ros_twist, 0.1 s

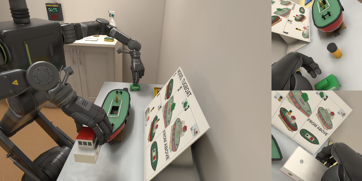R 486 -221 175, 0 0 -100, 95 32 0, 51, tips 16 12 124, 21 78 126, 5 78 125, -12 78 121, -27 77 110. L 384 377 70, 0 -1 -100, -56 83 0, 33, tips 15 -23 125, 23 -71 125, 6 -71 126, -10 -40 66, -21 -39 60. Base. Camera 734 -539 552, -30 82 -49, 93 37 3

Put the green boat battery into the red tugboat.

right_twist: {linear: {x: 0.000, y: 0.000, z: 0.000}, angular: {x: 0.00, y: 0.00, z: 0.00}}
right_gripper: {position: 0.036}
right_thumb: {thumb_x: 0.000, thumb_y: 0.000, thumb_z: 0.000}
right_index: {index_x: 0.000, index_y: 0.000, index_z: 0.000}
right_middle: {middle_x: 0.000, middle_y: 0.000, middle_z: 0.000}
right_ring: {ring_x: 0.000, ring_y: 0.000, ring_z: 0.000}
right_little: {little_x: 0.000, little_y: 0.000, little_z: 0.000}
left_twist: {linear: {x: 0.007, y: 0.000, z: -0.042}, angular: {x: 0.00, y: 0.00, z: 0.00}}
left_gripper: {position: 0.024}
left_thumb: {thumb_x: -0.006, thumb_y: -0.021, thumb_z: 0.000}
left_index: {index_x: 0.000, index_y: 0.022, index_z: 0.000}
left_middle: {middle_x: 0.000, middle_y: 0.027, middle_z: 0.001}
left_ring: {ring_x: 0.000, ring_y: 0.000, ring_z: 0.000}
left_little: {little_x: 0.000, little_y: 0.000, little_z: 0.000}
cmd_vel: {linear: {x: 0.000, y: 0.000}, angular: {z: 0.00}}
